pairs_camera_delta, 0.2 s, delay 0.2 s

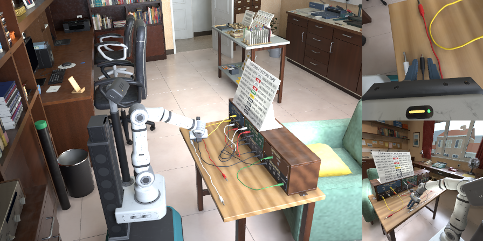R 107 123 2090, 0 38 93, 100 -9 3, 22. Camera 1862, -7 -88 -47

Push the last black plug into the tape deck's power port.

position x=+0 y=+5 z=+3 rotation rx=-0.3 ry=+0.2 rz=-0.3 grip=-22
